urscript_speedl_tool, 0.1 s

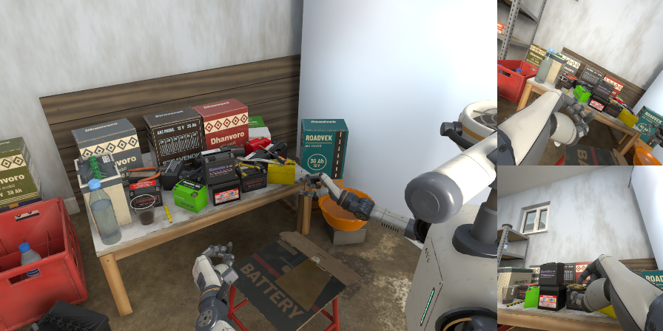R 163 658 960, -94 28 19, -12 -80 59, 8, tips 15 31 124, 16 63 125, 7 43 74, -10 40 66, -21 39 60. L -79 634 620, 45 34 83, 82 22 -53, 10, tips 15 -35 124, 24 -60 125, 6 -59 125, -10 -42 56, -22 -41 51. Camera 1107, -2 51 86, 100 3 0

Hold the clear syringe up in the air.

speedl(in_tool([-0.138, 0.082, -0.028, -0.03, -0.30, 0.64]), a=5) # right
rq_move(234) # right
set_thumb([0.000, 0.000, 0.000]) # right
set_index([0.000, 0.000, 0.000]) # right
set_middle([0.000, 0.000, 0.000]) # right
set_ring([0.000, 0.000, 0.000]) # right
set_little([0.000, 0.000, 0.000]) # right
speedl(in_tool([-0.001, -0.018, -0.014, 0.33, 0.14, -0.06]), a=5) # left
rq_move(255) # left
set_thumb([0.000, 0.000, 0.000]) # left
set_index([0.000, 0.000, 0.000]) # left
set_middle([0.000, 0.000, 0.000]) # left
set_ring([0.000, 0.000, 0.000]) # left
set_little([0.000, 0.000, 0.000]) # left
